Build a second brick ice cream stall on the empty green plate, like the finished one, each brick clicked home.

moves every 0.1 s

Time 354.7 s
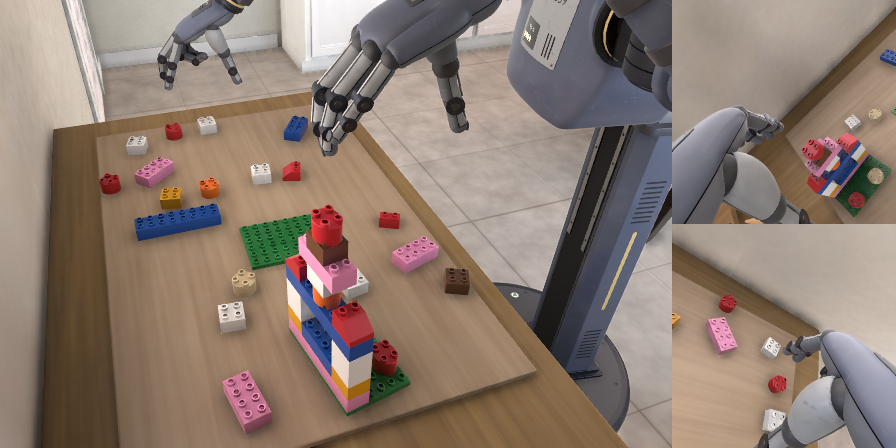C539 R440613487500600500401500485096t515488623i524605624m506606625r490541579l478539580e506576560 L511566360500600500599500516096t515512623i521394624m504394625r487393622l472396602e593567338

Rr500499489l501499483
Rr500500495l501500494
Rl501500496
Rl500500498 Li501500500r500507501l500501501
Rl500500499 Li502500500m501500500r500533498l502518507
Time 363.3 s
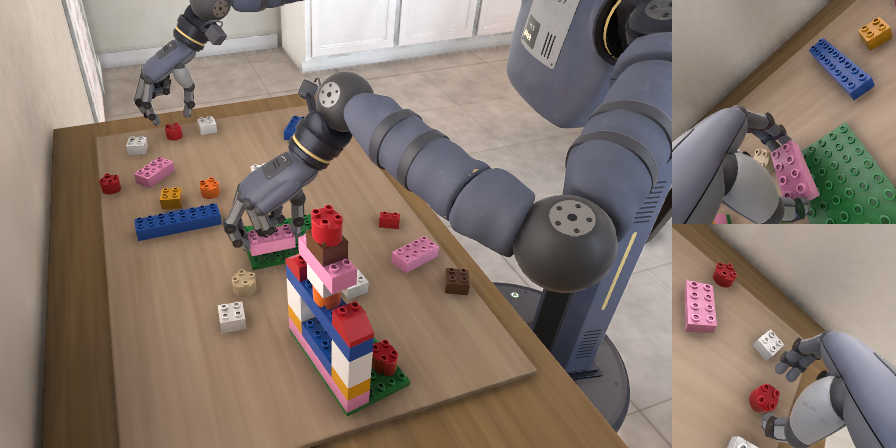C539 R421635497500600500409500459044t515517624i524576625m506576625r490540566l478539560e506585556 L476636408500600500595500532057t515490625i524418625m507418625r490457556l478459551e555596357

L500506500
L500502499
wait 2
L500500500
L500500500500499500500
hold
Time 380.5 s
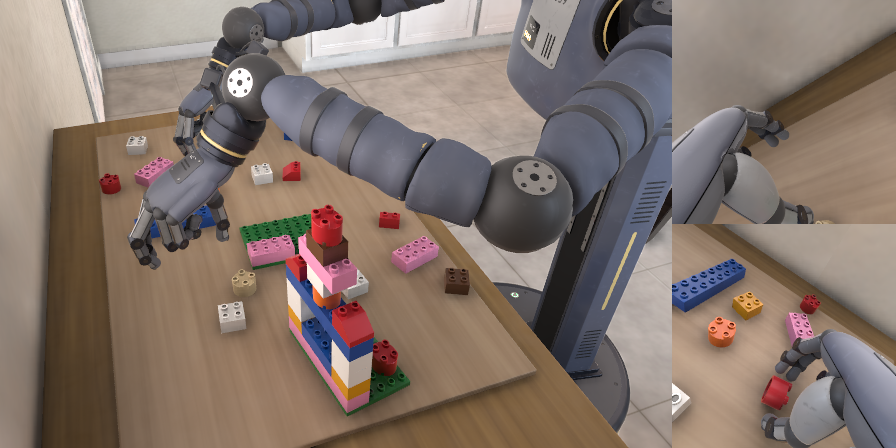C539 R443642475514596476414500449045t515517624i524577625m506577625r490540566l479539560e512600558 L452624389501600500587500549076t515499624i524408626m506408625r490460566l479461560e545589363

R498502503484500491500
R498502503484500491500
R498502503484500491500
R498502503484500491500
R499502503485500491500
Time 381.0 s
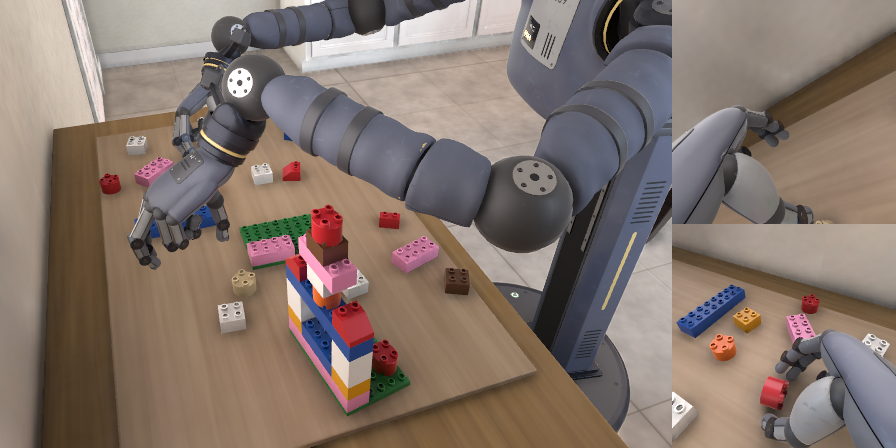C539 R443642476530581450414500449045t515517624i524577625m506577625r490540566l479539560e515605558 L452624389501600500587500549076t515499624i524408626m506408625r490460566l479461560e545589363

R499502502486499492500
R499502502488499493500
R499502501491500495500
R500502500495500497500
R500501500498500498500
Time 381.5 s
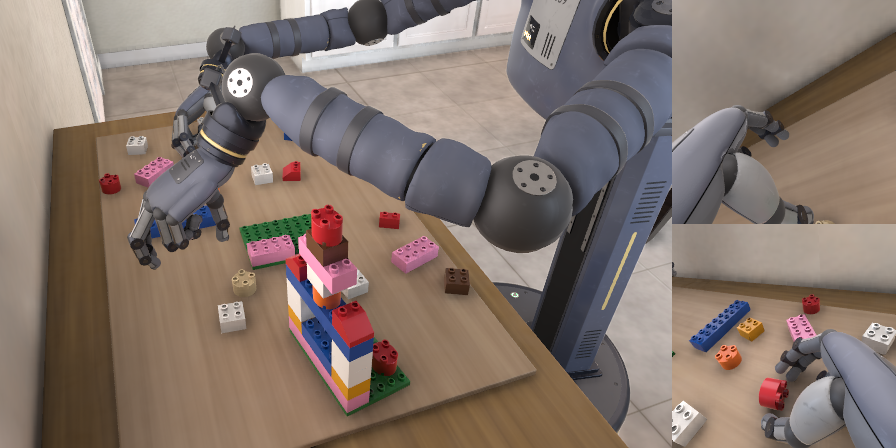C539 R443642476538568437415500448045t515517624i524577625m506576625r490540566l479539560e516610555 L452624389501600500587500549076t515499624i524408626m506408625r490460566l479461560e544589363

hold
R501501500500500500500
hold
Rm500500501
hold
Rt500505500i500496500m500495500
R501501499500501499500m500495500
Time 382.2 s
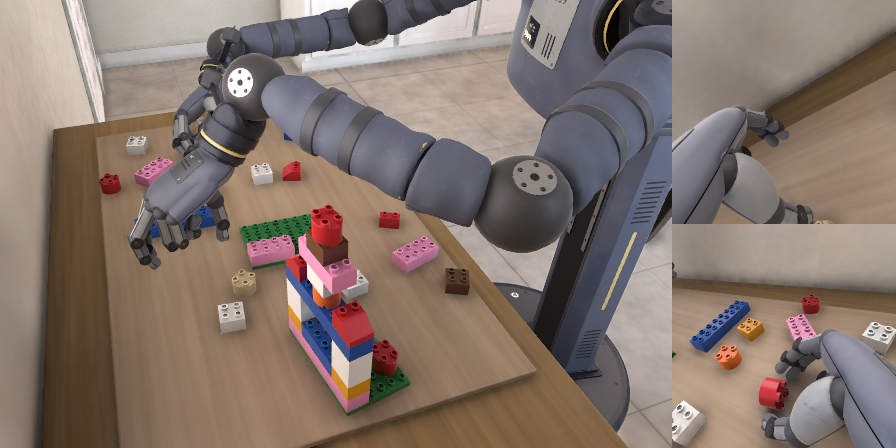C539 R443642476538568437414500448043t515518624i524576625m506576625r490540566l479539560e516610555 L452624389501600500587500549076t515499624i524408626m506408625r490460566l479461560e544589363

R502501498i500496500m500495500
Rt500504500i500496500m500495500
R501501500m500495500
Rt500504500i500496500m500494500
Rt500504500i500497500
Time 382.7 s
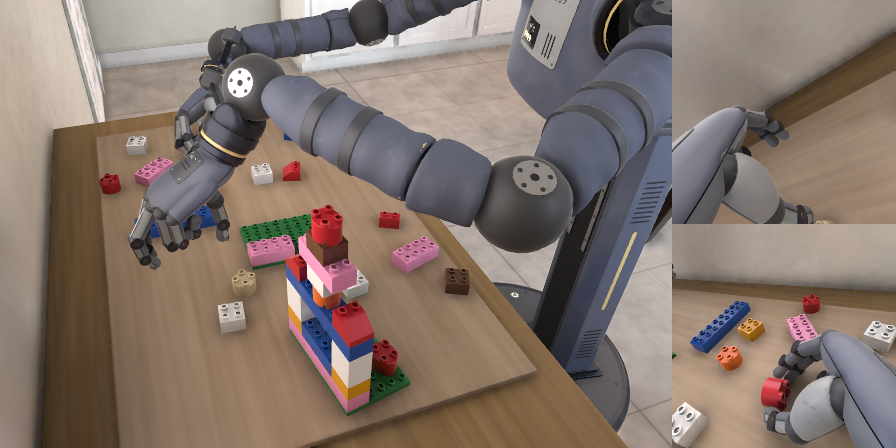C539 R443642476538568437414500449031t515524624i524570625m507571626r490540566l479539560e516610555 L452624389501600500587500549076t515499624i524408626m506408625r490460566l479461560e545589363

Rt500504500i500496500m499494499
R501500500502500501500t500499500i500501500m499493499
R501497500504500502500
R501494500508500504500t501507499i499497500m500497499
R500492498511500507500t502523494i499490498m500494497r500500498l500501498
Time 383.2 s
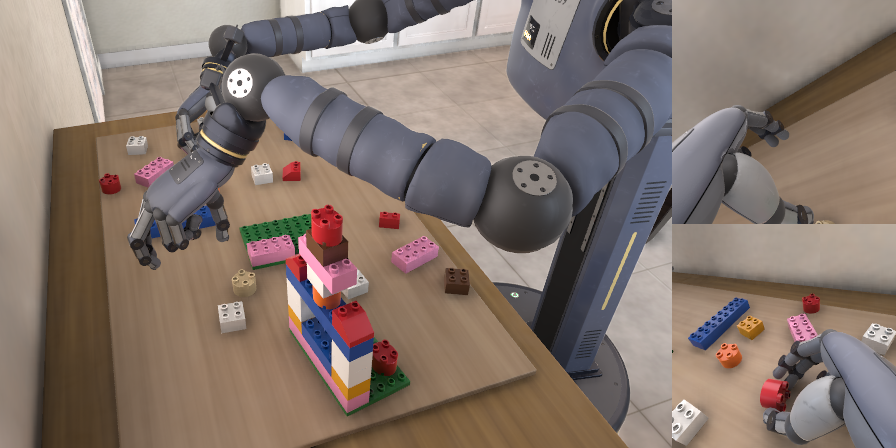C539 R443642476536571440414500449030t515523625i524569625m506565626r490540566l479539560e516609557 L452624389501600500587499549076t515499624i524408626m506408625r490460566l479461560e545589363

R500492497514499509500t502526492i499489497m500493496r500500497l501500497
R501494497515499509500t501520494i499491498r500500497l501501497e493482506
R502495497516499509500t502522493i498489497m499489496r500500497l501501497e493482505
R502496497516499509500t502525491i498487496m499487495r500500497
R502496497516500509500r500500497l500500498
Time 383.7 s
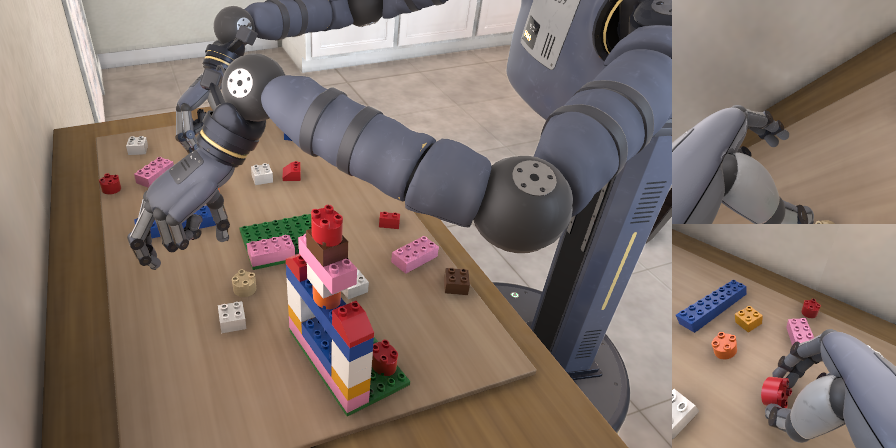C539 R443640475522591465415500448025t515528624i524568625m506567625r490540562l479540555e513601559 L452624389501600500587499549076t515499624i524408626m506408625r490460566l479461560e544589363

R502497497516500509500r500500497l500500498
R502498497515499509500t503527490i498486496m500486495l500500498
R502499497515499509500t503525491i498487496m500487495r500501497l500501498
R502500497516499509500l500501498
R502500497516499509500
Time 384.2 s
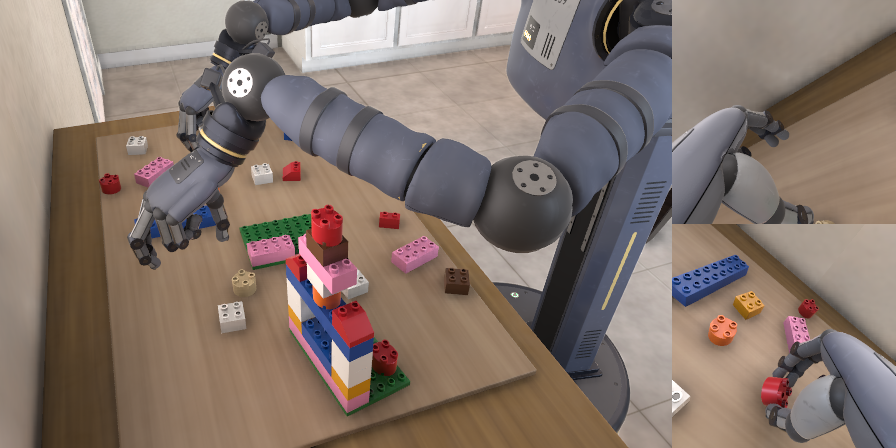C539 R444639475507599489415500447025t515528624i524568625m507567625r490541558l478541552e509595556 L452624389501600500587500549076t515499624i524408626m506408625r490460566l479461560e544589363

R502500497516499510500
R502500497515500510500r500501499l500501499
R502501497515500509500
R502501497516499509500
R502502497516499509500r499502499
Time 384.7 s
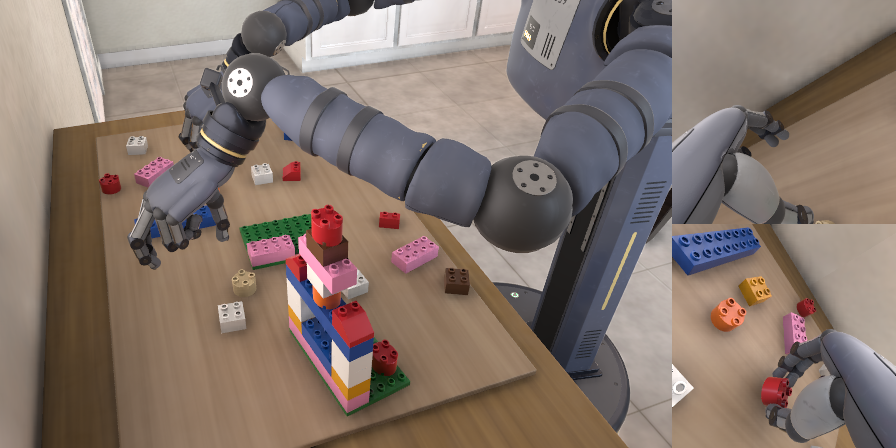C539 R444639474489598518416500446025t515528624i524568625m507567625r490542556l478542551e507593550 L452624389501600500587500549076t515499624i524408626m506408625r490460566l479461560e544589363

R502503497515499510500e494494484
R502503497515499510500
R502504498514500509500
R502504498512500507500
R501503498509499505500
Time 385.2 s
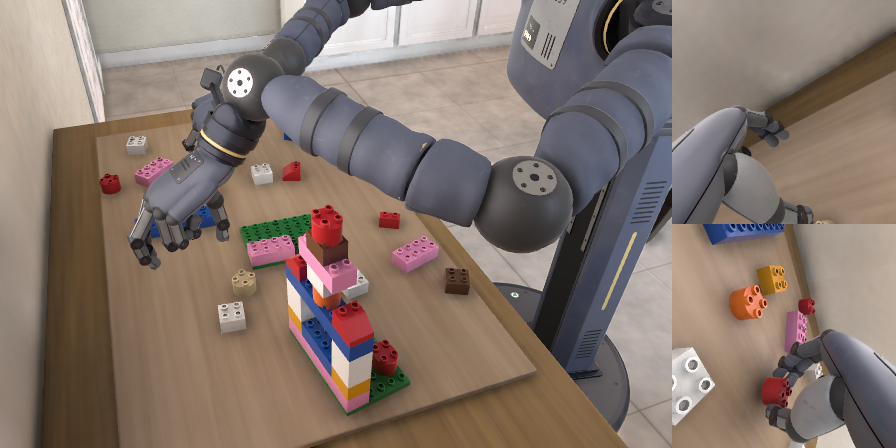C539 R444641474471585545416500445025t515528624i524568625m507567625r490543556l478542551e505591542 L452624389501600500587500549076t515499624i524408626m506408625r490460566l479461560e544589363

R500502499506499504500
R501502500505500503500
R501502500504500502500
R500502499504500502500
R500502499504500503500
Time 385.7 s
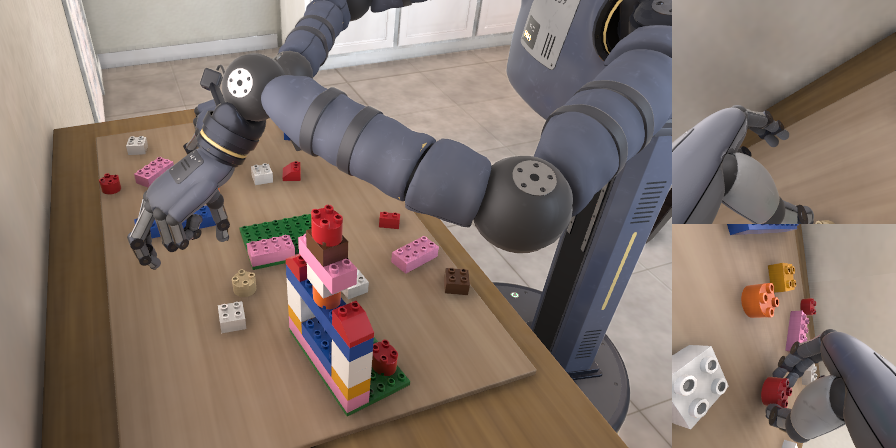C539 R444642474466578552417501445025t515528624i524568625m507567625r490543556l478542551e504591539 L452624389501600500587500549076t515499624i524408626m506408625r490460566l479461560e544589363

R501502500503500503500
R501503500503500502500
R501504500503500502500
R500503499503500501500
R500503500t503527490i498486496m499487495
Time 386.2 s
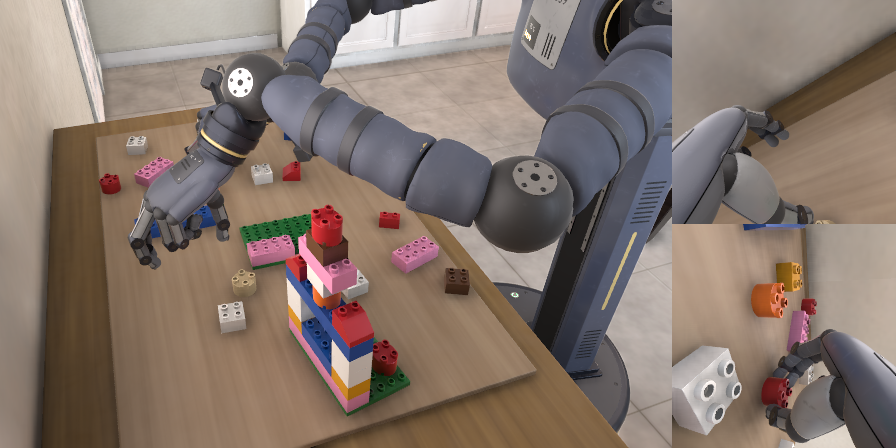C539 R444642474463574556417500445025t515528624i523568625m507567625r490543556l478542551e504592536 L452624389501600500587500549076t515499624i524408626m506408625r490460566l479461560e544589363

R500503500500500500500t504530488i498484495m499485494
Rt505534486i498482495m499484494
R500502501t505535485i498482494m499483493
Rt502519494i499491498m499491497
Rt500499500i500500499m501500500
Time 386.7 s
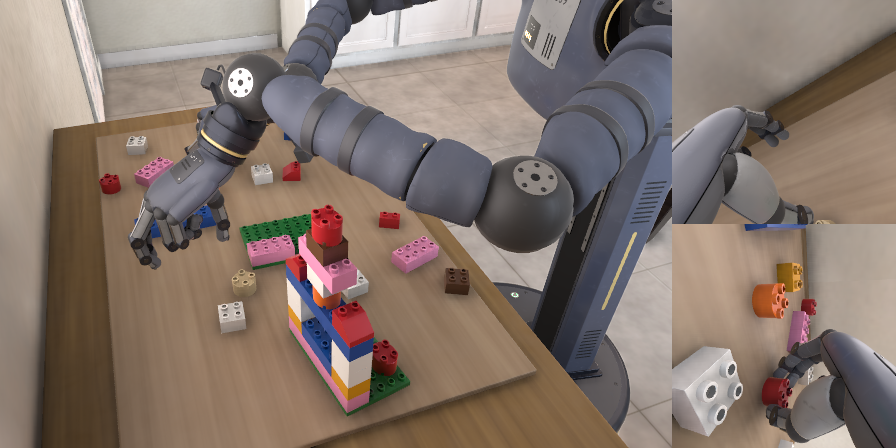C539 R444643474462573557417500445024t514528624i523567625m506567625r490543556l478542551e504592536 L452624389501600500587500549076t515499624i524408626m506408625r490460566l479461560e545589363

Rt500498500i500502500m500502500
Rt500498500i500503500m500503500
Rt500498500i500505501m500504500
Rt501492500i500510501m500507500r500499502l500499501
R500501500499500499500t501492500i501512501m500506500r501496503l501497503
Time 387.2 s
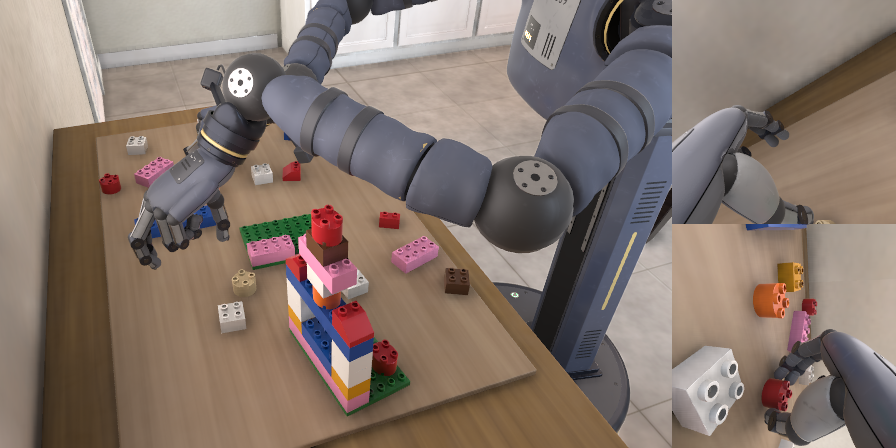C539 R444643474462573557417500445034t514522624i522570625m506572625r490543556l478542551e504592536 L452624389501600500587500549076t515499624i524408626m506408625r490460566l479461560e544589363

R499500501496501497500t501495500i502513501r500499505l501498506
R499500501492502494500i502511501r500499504l500499504
R498499502488502492500i502510500m500501500r500500506l500500502
R498500502486502491500i502508500l500500502
R498500502485502491500t500501500r500500504e502499515
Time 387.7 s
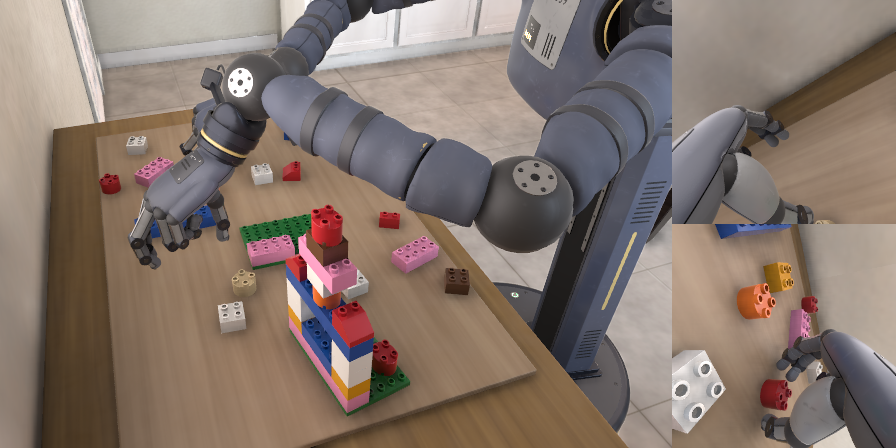C539 R444642474471583547415500447047t515517624i524582625m506576625r490540563l478540556e505593541 L452624389501600500587500549076t515499624i524408626m506408625r490460566l479461560e544589363

R498500503485502491500
R498500503485502491500i501502500l500500502
R498500503484502491500i501500500
R499499503484502491500i501498500l501500501
R499499503485503492500i500497501
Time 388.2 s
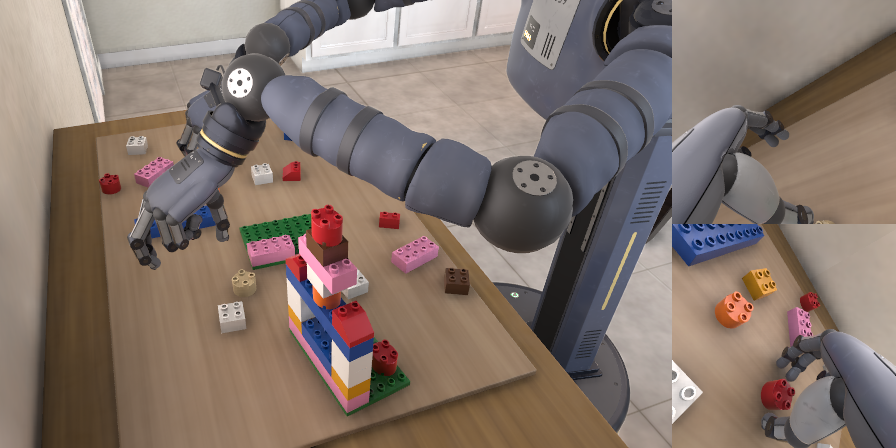C539 R444643474489598519413500451047t515518624i525584625m506576625r490540566l478540559e507594549 L452624389501600500587499549076t515499624i524408626m506408625r490460566l479461560e545589363

R498499503486503493500i499494500l501499501
R498499502488502494500i499494500
R499499501491501495500
R500500501495501497500
R500500501497500499500
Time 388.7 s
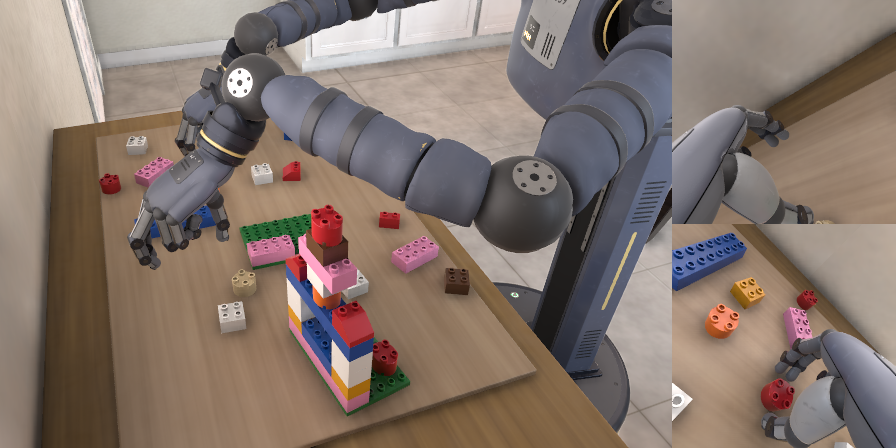C539 R444643474500600501411500454044t515518624i524577625m506576625r490540566l479539560e509596554 L452624389501600500587499549076t515499624i524408626m506408625r490460566l479461560e545589363

Ri500499500
R500500500500500500500
hold
hold
R500499500500501500500t500505500i500495500m500495500
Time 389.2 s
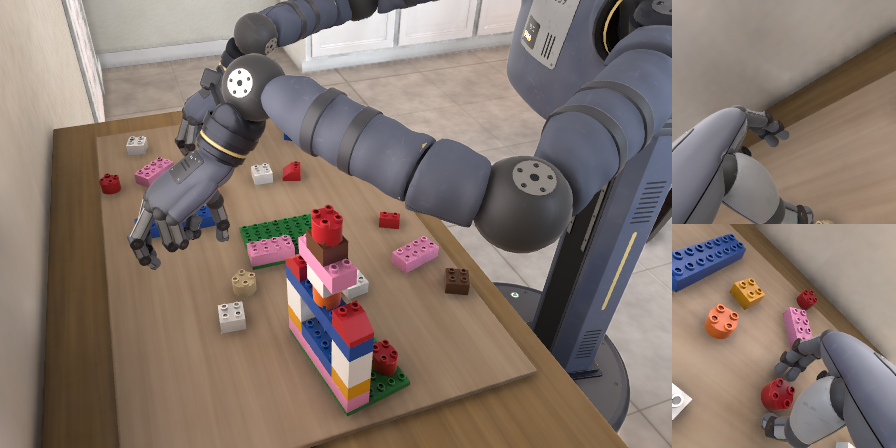C539 R444643475500600500411500454043t515518624i524576625m506576625r490540566l479539560e509597554 L452624389501600500587499549076t515499624i524408626m506408625r490460566l479461560e545589363

R500498501500502501500
R501498501500502501500i500495500m500495500
Rt500504500i500495500m500495500
R500500500t500504500i500495500m500495500
Rt500504500i500495500m500495500
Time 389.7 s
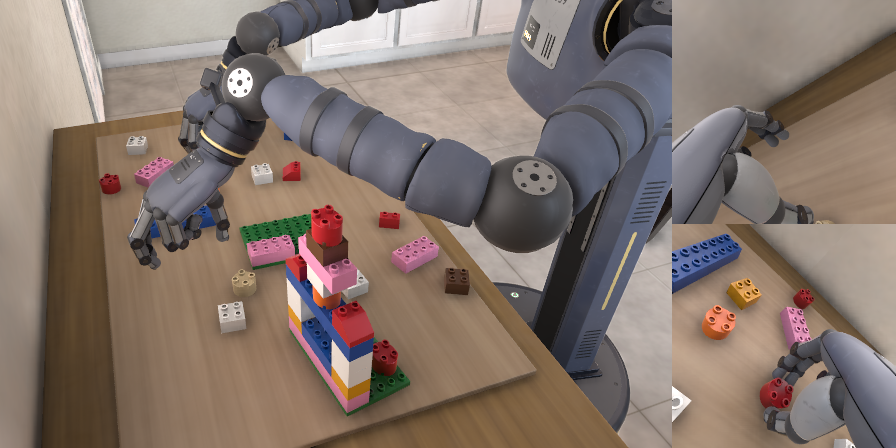C539 R444642475500600500410499456028t515524624i524568626m506568625r490540566l479539560e509597554 L452624389501600500587500549076t515499624i524408626m506408625r490460566l479461560e544589363

Rt500501500i500495500m500495500
R500498500t500499500i499500500m500498500
R501490499500499500500t501514497i499493498m500494498r500500499l500500499
R503481497500497500500t503530491i498487496m499489495r500500497l500500497
R507477492500493500500t504539484i498482493m499484492l501500497
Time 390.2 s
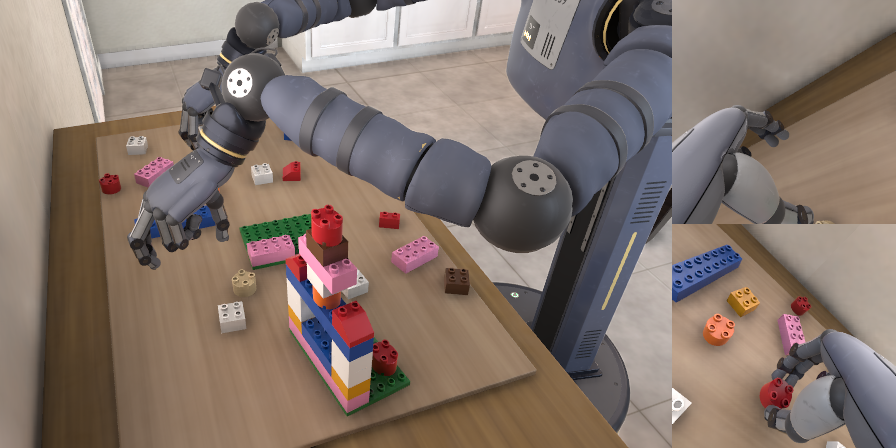C539 R444637474500600500412499453024t515527624i524566625m506565625r490540564l479539558e509595554 L452624389501600500587499549076t515499624i524408626m506408625r490460566l479461560e544589363

R512479486500488500500i497481493r500500497e496488500
R516487482500484500500t504537484i497479493m500482492r500500497l501501497
R518494480500483500500
R519499480500482499500r500500497l500500498
R518500480500482499500r500500497l500500498
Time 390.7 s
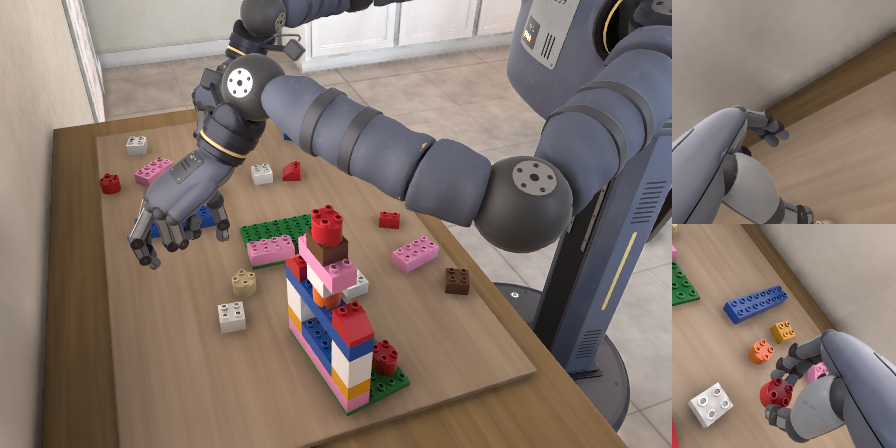C539 R454632464500600500430500429023t515527624i525565626m507565625r490540560l479540554e507592553 L452624389501600500587499549076t515499624i524408626m506408625r490460566l479461560e544589363

R518500480500482500500
R518500480500482500500
R518501480500482500500r500501498l500501498
R518501480500482500500
R518501480500482500500
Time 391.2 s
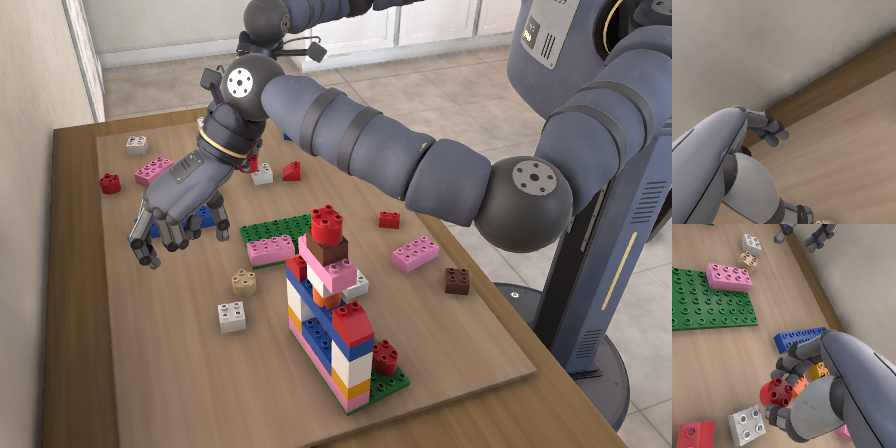C539 R464632453499600500458500409023t515527624i525565626m507565625r490541557l479541551e506593548 L452624389501600500587500549076t515499624i524408626m506408625r490460566l479461560e544589363

R518500480499482500500r499501499l500501499
R519500480499482499500
R518500480500482499500
R518501479500482500500t505537484r500502499
R518501479500482500500e497498482
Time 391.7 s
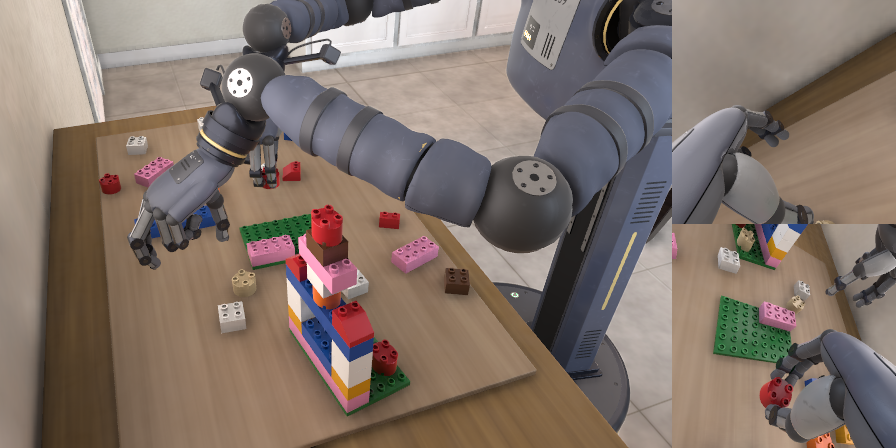C539 R472633443500600500487500401023t515527624i525565626m507565625r490542556l478542551e505594539 L452624389501600500587500549076t515499624i524408626m506408625r490460566l479461560e544589363

R518501480500483500500
R518500480500483500500
R519500480500482500500
R518500481500482500500
R515503483500485500500
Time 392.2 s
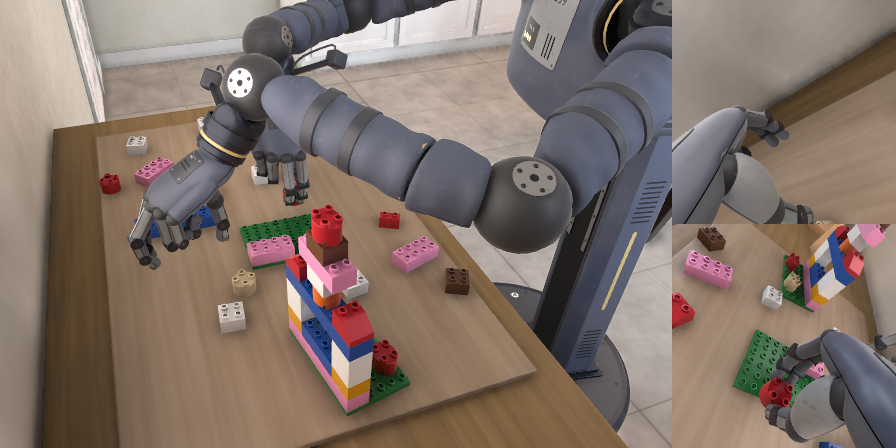C539 R482633433500600500520500402023t515527624i525565626m507565625r490543556l478542551e505594528 L452624389501600500587500549076t515499624i524408626m506408625r490460566l479461560e544589363

R512506486500488500500
R508510492500492500500
R503512497
R501510500
R500505500
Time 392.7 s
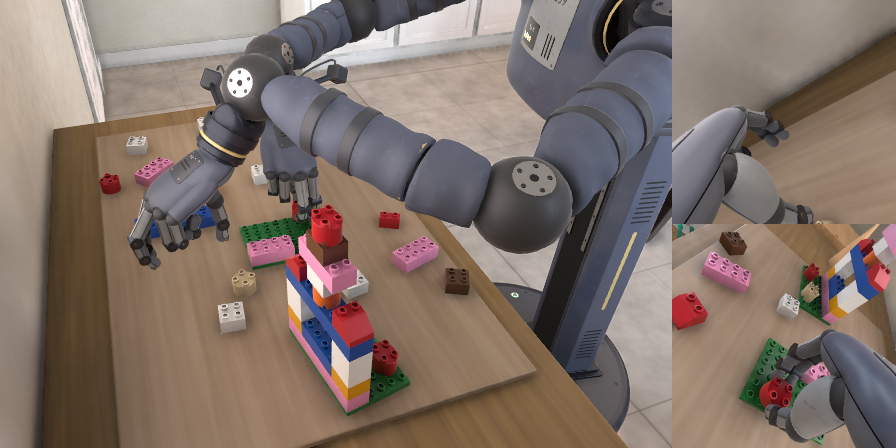C539 R486638429500600500532500405023t515527624i525565626m507565625r490543556l478542551e506596523 L452624389501600500587500549076t515499624i524408626m506408625r490460566l479461560e544589363

hold
hold
hold
R499501500499500499500
R499502500
R499502500
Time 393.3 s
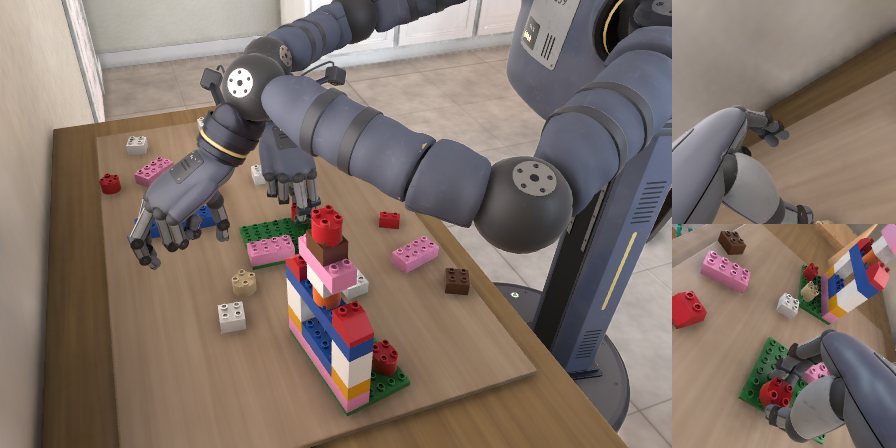C539 R486639428501600499532499405023t515527624i525565626m507565625r490543556l478542551e506597523 L452624389501600500587500549076t515499624i524408626m506408625r490460566l479461560e544589363

R500502500t506537484i496479492
R500503500
R500503501
R500505501
R500507501
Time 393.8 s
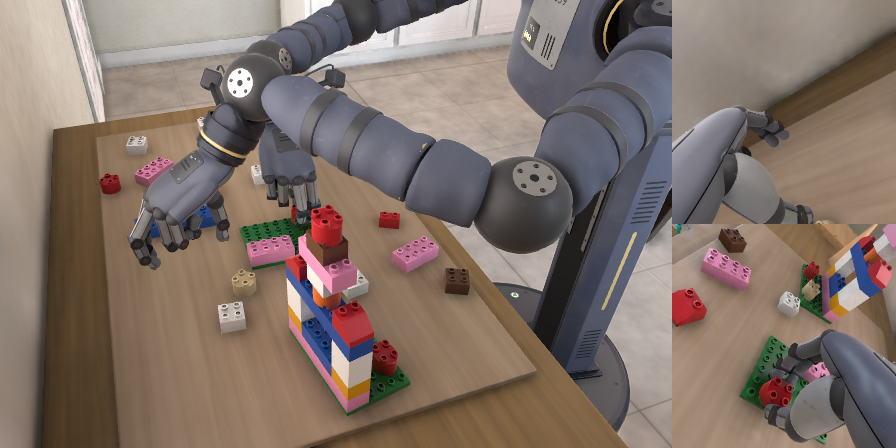C539 R486640428501600499532499405023t516527624i525565626m507565625r490543556l478542551e506598523 L452624389501600500587500549076t515499624i524408626m506408625r490460566l479461560e544589363

R500511501
R500515501
R500513501501500499500
Rt504537484i496481493
R500509501
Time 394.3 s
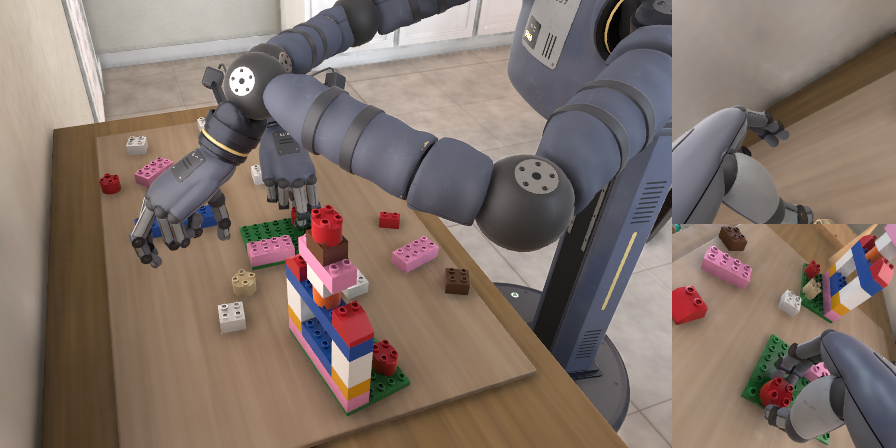C539 R486641428501600498532498405023t515527624i525565625m507565625r490543556l478542551e507598522 L453624389500600500587500549076t515499624i524408626m506408625r490460566l479461560e544589363

R500506501
R500505501
hold
hold
R500503501500500500500t502520494i498490497m499491497 L507495502500504500500t500492500i500508500m500508500
